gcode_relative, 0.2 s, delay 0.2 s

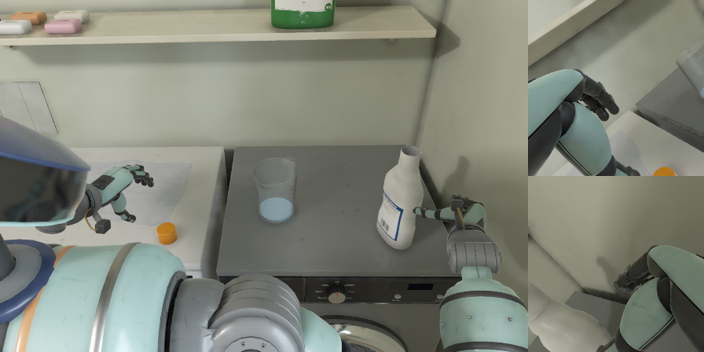R 491 -597 193, 85 36 -39, 38 -93 -3, 86, tips 15 -5 125, 21 94 127, 4 98 126, -12 99 122. L 513 56 196, 47 -18 -87, -81 31 -50, 71, tips 15 -4 124, 21 -90 125, 4 -90 125, -13 -90 122. Camera -193 -255 775, 81 4 -59, 3 -100 -3

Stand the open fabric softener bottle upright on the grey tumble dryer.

T1 G91 G1 X-0.8 Y-0.2 Z0.8 A0.0 B0.0 C0.0 S85.8
